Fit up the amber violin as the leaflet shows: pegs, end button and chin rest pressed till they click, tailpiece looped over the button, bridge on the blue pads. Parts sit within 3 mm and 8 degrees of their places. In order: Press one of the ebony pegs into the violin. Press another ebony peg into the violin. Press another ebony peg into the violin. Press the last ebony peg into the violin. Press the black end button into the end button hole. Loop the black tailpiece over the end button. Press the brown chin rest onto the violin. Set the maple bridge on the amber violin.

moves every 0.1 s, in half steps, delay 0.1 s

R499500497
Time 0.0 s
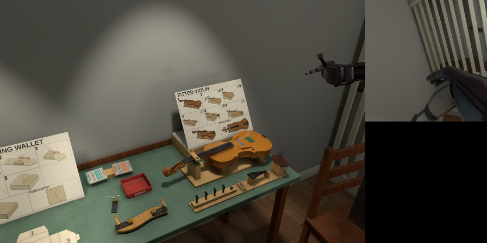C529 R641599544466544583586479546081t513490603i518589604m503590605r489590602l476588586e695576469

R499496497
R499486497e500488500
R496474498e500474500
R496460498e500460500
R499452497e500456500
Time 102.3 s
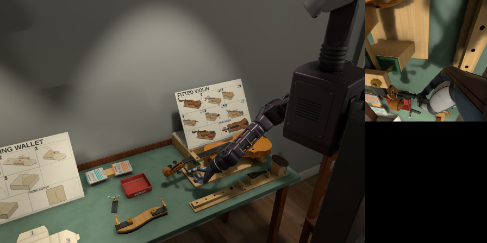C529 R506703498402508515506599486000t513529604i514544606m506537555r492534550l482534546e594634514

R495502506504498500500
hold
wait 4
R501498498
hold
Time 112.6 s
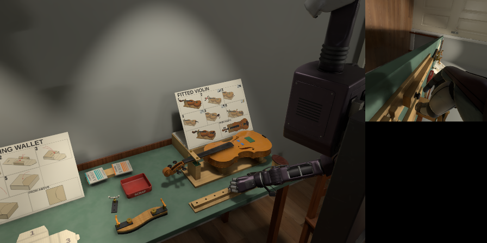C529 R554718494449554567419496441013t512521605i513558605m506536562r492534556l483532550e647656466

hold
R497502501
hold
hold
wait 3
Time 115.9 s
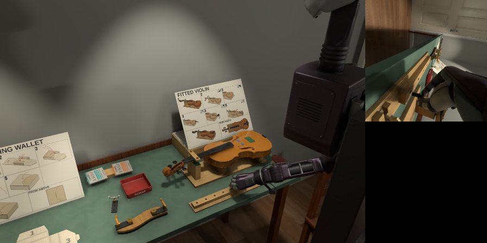C529 R556711497451557566417491446001t512530605i513550606m506537555r491535549l482534544e652654471

R536450549471524510500
R542450559464528514500
R545454558464530514500
R546454561463530513500
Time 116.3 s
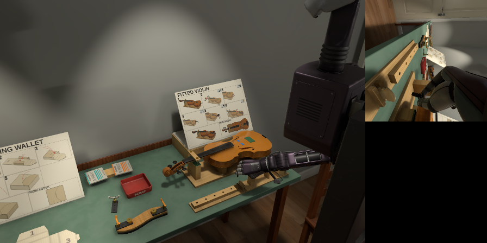C529 R564703506457567560410475463001t512530605i513550606m506537555r491535549l482534544e662650477

R549452564462532515500
R551452568459534515500
R551452568459534515500
R550452567460534514500
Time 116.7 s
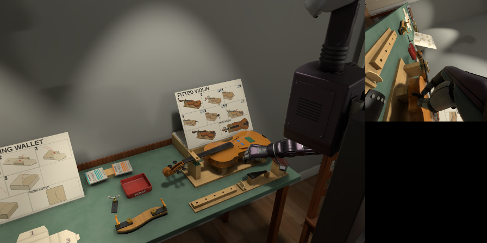C529 R574694519462579548409460493001t512530605i513550606m506537555r491535549l482534544e671643483

R547454563463532513500
R547454563463532513500
R549454564462532515500
R551456568462534515500
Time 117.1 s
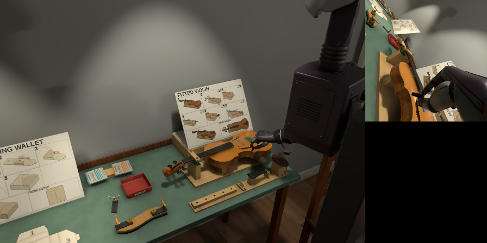C529 R585685532463587533415454525001t512530605i513550606m506537555r491535549l482534544e679636488

R551460568460532514500
R550472569459532511500
R549488569461528507500
R550508571460526505500
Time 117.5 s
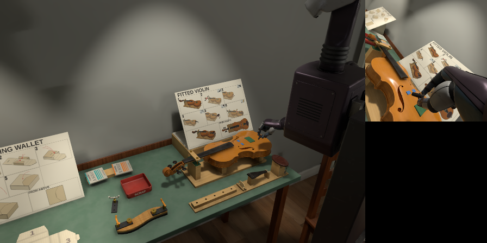C529 R595679545462591516427459555001t512530605i513550606m506537555r491535549l482534544e684626496

R551524577456524503500
R548530570459522502500
R537524556469518500500
R527520540476514499500
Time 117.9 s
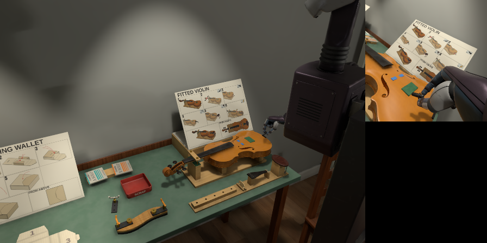C529 R604684558460592497437475574001t512530605i513550606m506537555r491535549l482534544e683614511

R523518534479512498500
R523516534479510498500
R524516537480510499500
R527516536482512500500
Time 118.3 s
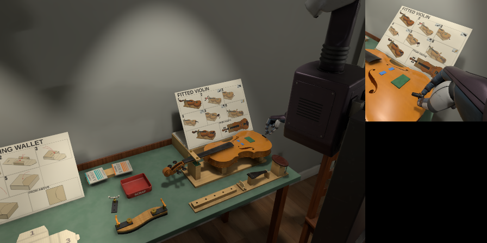C529 R609688565460591486443487581001t512530605i513550606m506537555r491535549l482534544e677605523

R525516530480510499500
R524516528480510499500e471490528
R527522536478512500500e465504525
R531536542470514501500t502509497e451520527
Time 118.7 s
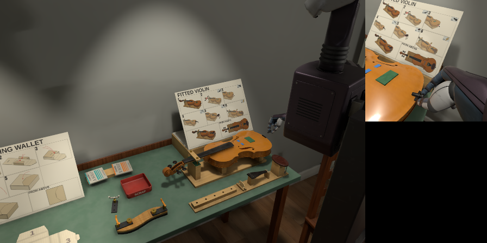C529 R615691572458588477450498586001t512530605i513550606m506537555r491535549l482534544e671602529

R524542545471514499500
R508546533479510498500
R495546515487506498500
R487542503
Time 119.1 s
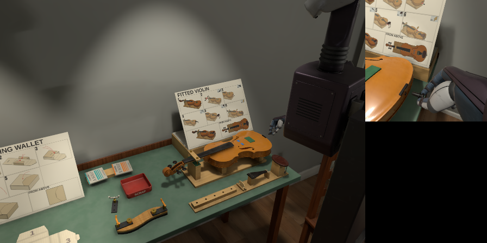C529 R617700579456583467455512589001t513530605i513550606m506537555r491535549l482534544e660610533

R486534497500502500500
R488524496
R492512498
hold
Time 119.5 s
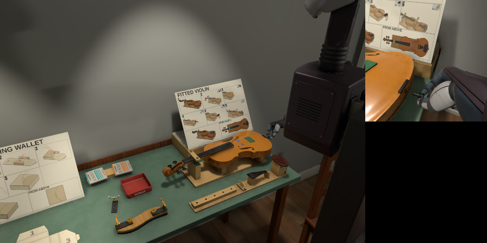C529 R615705579455583467456512589001t513530605i513550606m506537555r491535549l482534544e655615533

R499500497
hold
hold
hold
hold
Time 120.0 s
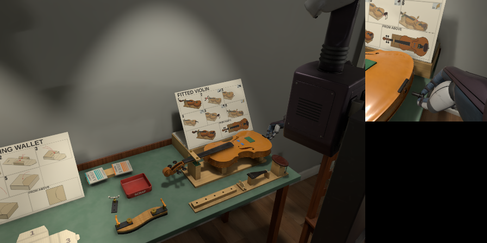C529 R615706578456583467456512589001t513530605i513550606m506537555r491535549l482534544e655615533

hold
R499496497t500508498i501491497
hold
R499498497
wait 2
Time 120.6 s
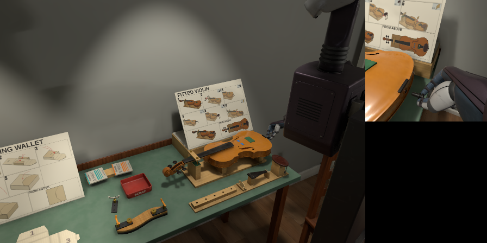C529 R615705578456583467456512589002t512529605i513550606m506537555r491535549l482534544e655615533

R496498496
R493498492501502498500
R491496491
R490496493499504497500
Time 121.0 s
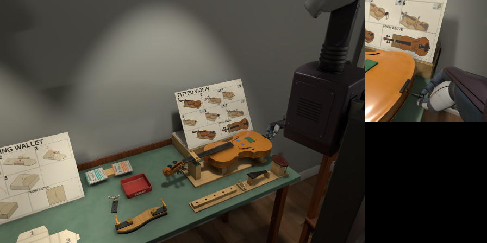C529 R614705577456584468457512589002t512529605i513550606m506537555r491535549l482534544e656614533

R490498493
R492500494
hold
hold
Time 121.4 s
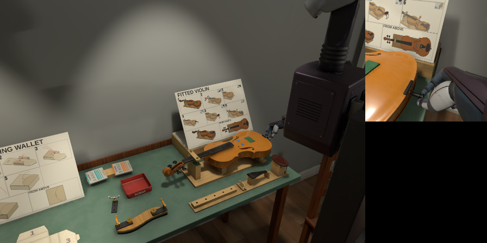C529 R613705577456584468458513590002t512529605i513550606m506537555r491535549l482534544e656614533

hold
R497498496
R495498497
R493498496502500501500
R492498494
R494498495
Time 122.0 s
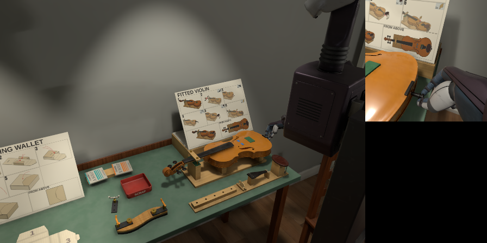C529 R612705576456584468458512590002t512529605i513550606m506537555r491535549l482534544e657614533

R495498497
hold
hold
R497498496
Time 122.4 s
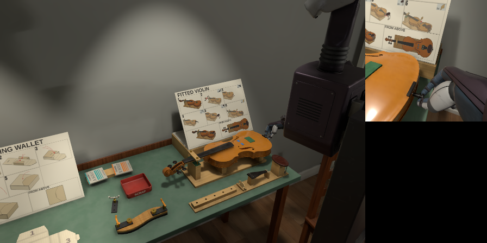C529 R611705576456584468458512590002t512529605i513550606m506537555r491535549l482534544e657614533

hold
hold
R496500496t502514495i502487495
R494500495t503519492i504481492m500501499
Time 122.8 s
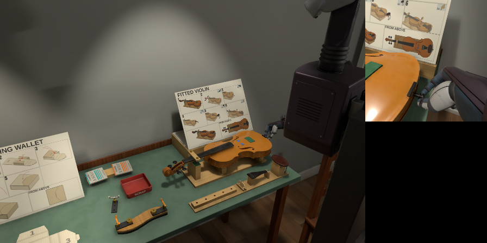C529 R611705576456584468458512590001t512529605i513550606m506537555r491535549l482534544e657613533

R492498494t503520492m500501498r500501499l500500499
R490498493
R490498493r500501498l500501499
R492500494
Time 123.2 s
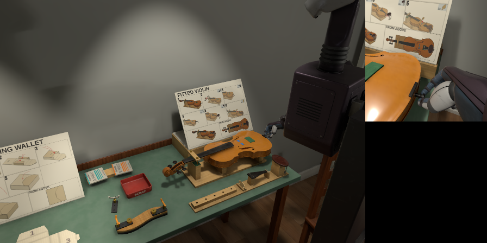C529 R610705576456584468458512590001t512530604i513550606m506538554r491536548l481534543e657613533

hold
hold
R499498497
hold
hold
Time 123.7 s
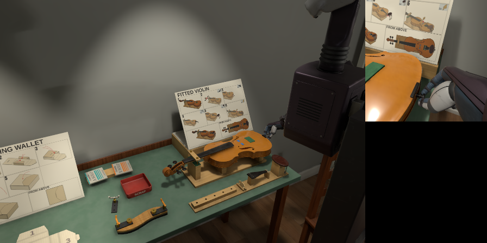C529 R610705576456584468458512590001t511531604i513550606m506538553r491536547l481535543e657613533

hold
R499498497
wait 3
Rt503513496i502486495
R497498496t501504499i501496499
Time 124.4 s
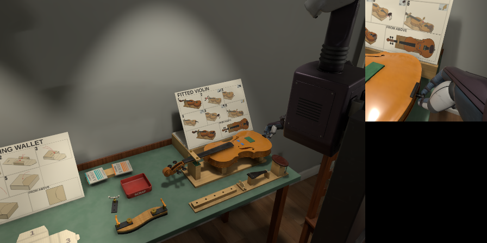C529 R610705576456584468458512590001t512530605i513550606m506538553r491536547l481535543e657613533

R496498496t500499500i500501500
Rt500497500i500503500
Rt500495500i499505500
Rt501495499i500504499m500498503r500500503l500500501
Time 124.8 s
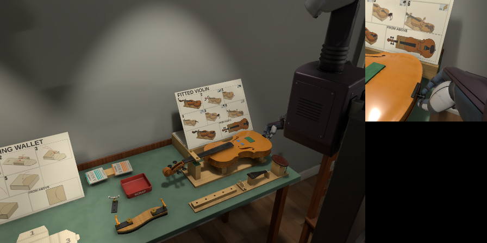C529 R610705575456584468458512590007t511526605i513554606m506538553r491536547l481535543e657613533

Rt501497500m500499503r500498505l501498503
Ri500500499m500499506r500497505l501498505
Ri500499500r500498504l500499503
R500500500r500500503
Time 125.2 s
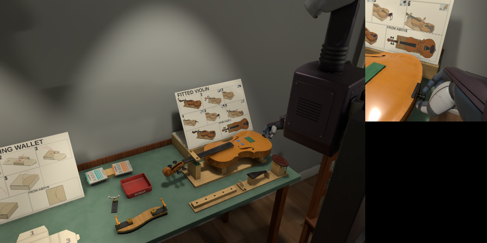C529 R610705575456584468458512590009t512524605i513555605m506536559r492534552l482533547e657613533

R502500501m500501503r500500503l500500501
R508498502m500500502r500500502
R512498504
R518498504m500500501l500500501
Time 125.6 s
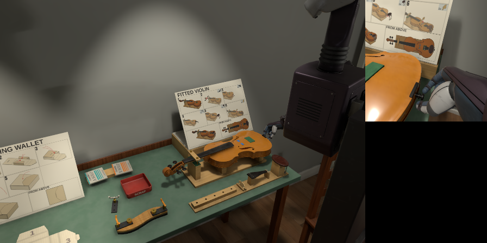C529 R611705576456584468458512590009t512524605i513554605m506536561r492534555l482533548e657613533

R519498503l500500501
R517496493
R509496482
R502496479l501500501
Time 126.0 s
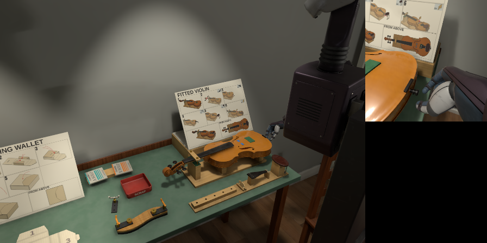C529 R614705575456584468458512590009t512524605i513554605m506537562r492534555l482533549e659613532

R494496481
R487496487
R483498489
R479498488l500499500
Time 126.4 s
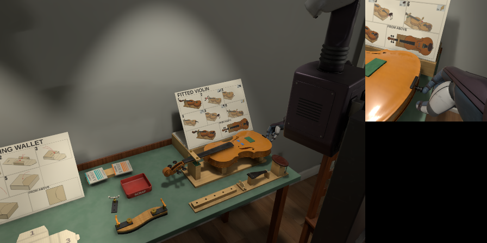C529 R614705573456584468458512590009t512524605i513555605m506537562r492534555l482533550e661612532

R478498487
R473498487
R475498488
R475498488
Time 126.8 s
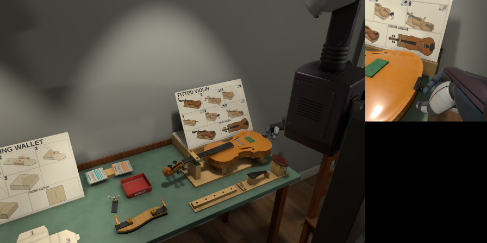C529 R612705572457585469459512591009t512524605i512555605m506537562r492534555l482533550e661611532

hold
hold
R477498488
R482498491
R491498496i500498500
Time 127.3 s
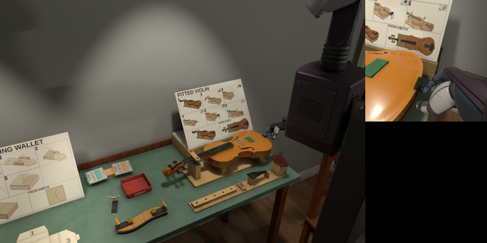C529 R612704572457585469460512591009t512524605i512555605m506537562r492534555l482532550e662611532

R503498504
R515498510
R526500515
R529500514i500501500
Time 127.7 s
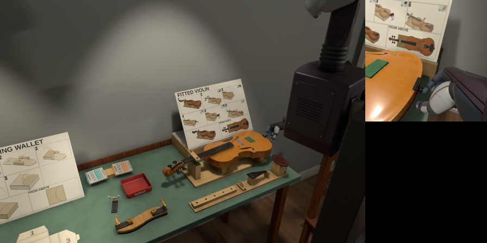C529 R614704573456584468458512590008t512524605i513554605m506537562r492534555l482532550e660612532

R519500507i500501500
hold
hold
hold
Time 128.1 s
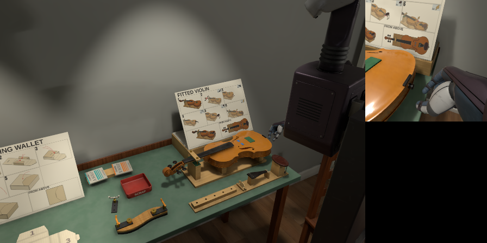C529 R617704575456584468458512590009t512524605i513554605m506537562r492534555l482532550e660612532

R498498499
Rt500496501i499506502
Rt500485502i499518502
Rt500473500i500528499
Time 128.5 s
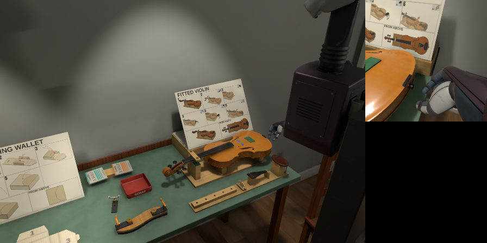C529 R617704575456584468458512590012t512522605i512558607m506537562r492534555l482532550e660612532

Rt501470498i501528497
hold
Rt500489497
hold
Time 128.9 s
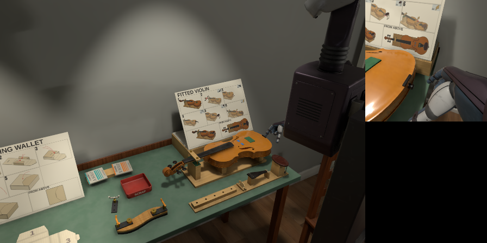C529 R617704575456584468458512590058t513492604i513588604m506537562r492534555l482532550e660612532

hold
Rt500499500
hold
hold
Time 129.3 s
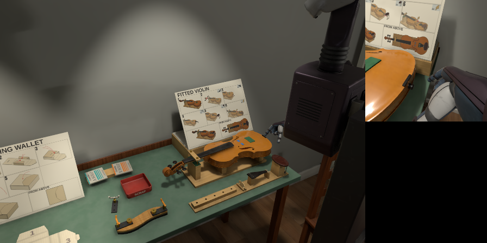C529 R617704575456584468458512590061t512489603i513589604m506537562r492534555l482532550e660612532

R502488496t500506501i500495501
R504472496t500510498i499487495
R509446491t500511495i500485490
R512428486t500512489i500492493
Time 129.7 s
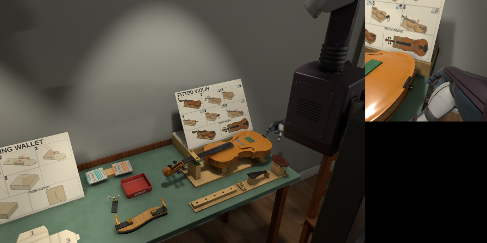C529 R618700575456584468458512590044t513499602i512575600m506537562r492534555l482532550e664607532

R505422476501498498500t500504495i500497494
R496432462504498496500t500504496i500500499
R481454448506498492500t500504501i500495498
R468474438509498491500t500502497i500499499
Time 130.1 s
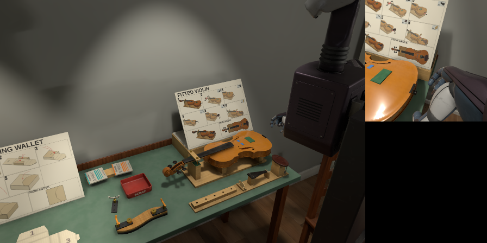C529 R618686568459586471458511590036t513506596i513572595m506537562r492534555l482532550e674595529

R460490431509496491500t500502500i500497500
R460498427510494489500t501506499i501495499m500500498r500500498l500501498
R458500428510496489500t500499498i500502499m499500500r500500501l500500501
R451500422511496487500t500498498r500500501l500500501
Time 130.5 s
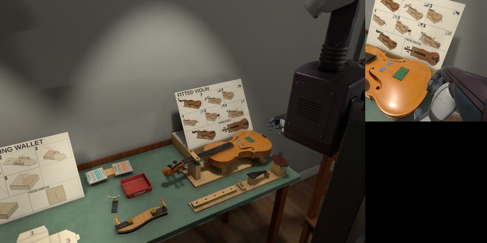C529 R611685554466591475456508590029t513510595i513568594m505537561r492534554l482533549e679596525

R448500416513496487500
R441504406514496485500m500500501
R438506400514496485500
R438514400513496487500e468570497
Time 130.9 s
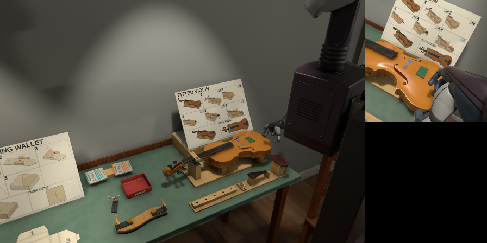C529 R600686537476596483455504589035t513507593i513572594m505537562r492534556l482533550e676604524

R443526407512496488500
R445546417509496491500
R450564424
R456572436
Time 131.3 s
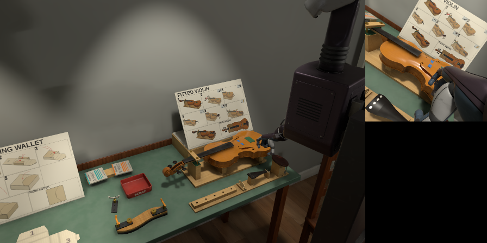C529 R590694520482598489453501588035t513507593i513572594m505537562r492534556l482533550e668622521

R465574449
R475566465
R486554480e476534481
R494540490e484520492
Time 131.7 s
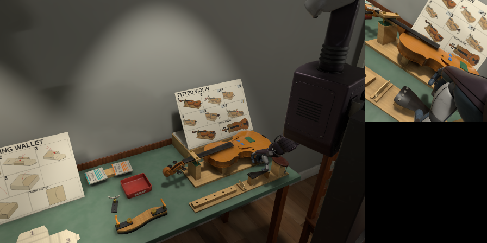C529 R584709512482598489453501588035t513507593i513572594m505537562r492534556l482533550e661634515

R497526496
R498516499
hold
hold
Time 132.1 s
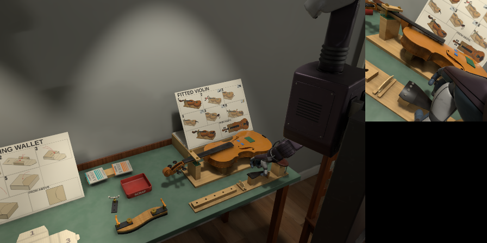C529 R584712512482598489453501588035t513507593i513572594m505537562r492534556l482533550e660635514

hold
R499506497t500506497i500494498
R499514497500502500500
R500522496
R500524496t501506499i501497499
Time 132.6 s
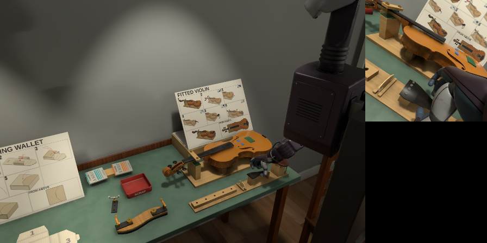C529 R584714512482598489453501588027t513512591i513567592m505537562r492534556l482533550e659637513

R499518497i501495500
R500508500502500501500i501495500
Ri500495500
R498500499t500501500i500495500
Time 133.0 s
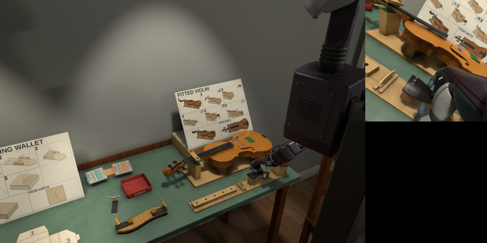C529 R585716512482598490453501588020t514516590i514562592m505537562r492534556l482533550e659638512

Rt500501500i501495500
Rt500502500i501495500
Rt500500499i500498499
Rt500503499i500497498m500500498r500500498l500500498
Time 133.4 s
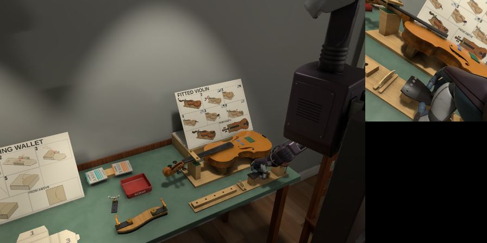C529 R584716512482598490453501588018t514517591i514558592m505537562r492534556l482533550e659638512

Rm500500497l501500498
Rt500504500i501495499r500500497
Rm500500497l501500498
Rt500503499r500500498
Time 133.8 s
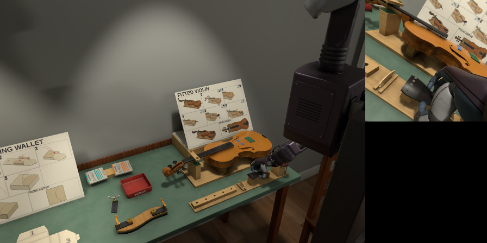C529 R584716512482598490453501588017t514518591i514558592m505537559r492534553l483533548e659638512

Rm500500497r500500498l500500498
hold
Rm500500497r500500498l500500498
hold
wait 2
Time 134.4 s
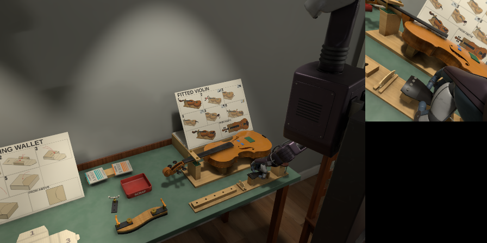C529 R584717512482598490453501588016t514519591i514558592m505537555r492534549l482534544e659638512

Rr500501499l500501499
R498502499
hold
hold
Rr500501499l500501500
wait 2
R498496499
R498492499
R497484501
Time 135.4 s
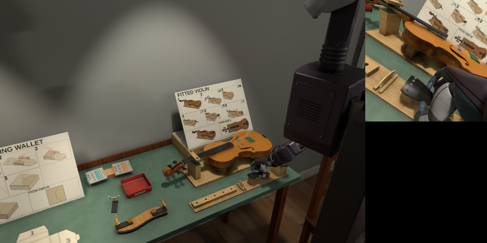C529 R584716511482598490453501588016t514519591i514558592m505537555r492535549l482535544e659638512

R499476502
R500464504
R502452510
R505440521
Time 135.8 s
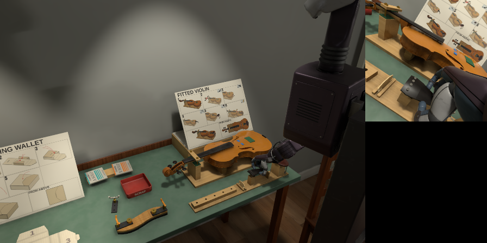C529 R585709513482598490453501588016t514519591i514558592m505537555r492535549l482535544e661635514

R511432532e523450536
R514426540e523440540
R514420545498500499500
R514422545
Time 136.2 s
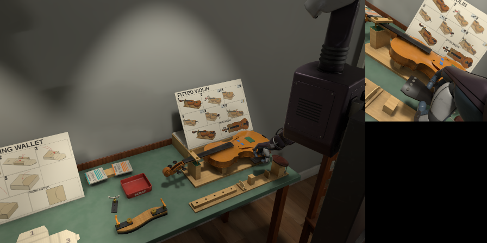C529 R587695520482598489453501589016t514519591i514558592m505537555r492535549l482535544e666623521

R515430547
R517442555
R517458564
R519474579
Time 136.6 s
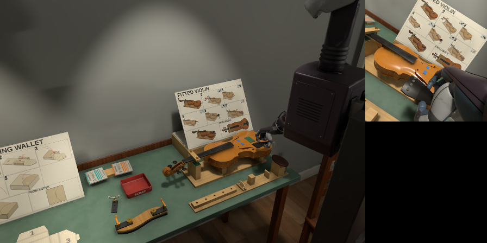C529 R591682533482598489453502588016t514519591i514558592m505537555r492535549l482535544e671611526

R519490588
R520498590
R519502588
R517506587
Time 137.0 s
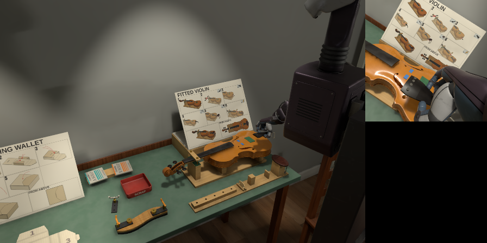C529 R595682549482598489453502588016t514519591i514558592m505537555r492535549l482535544e672605527

R516512586
R510526574
R502540559
R494550539
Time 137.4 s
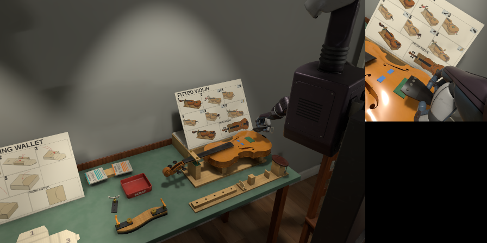C529 R597687564482598488453502588016t514519591i514558592m505537555r492535549l482535544e669606529

R488552523
R489548508
R489538499
R493526496
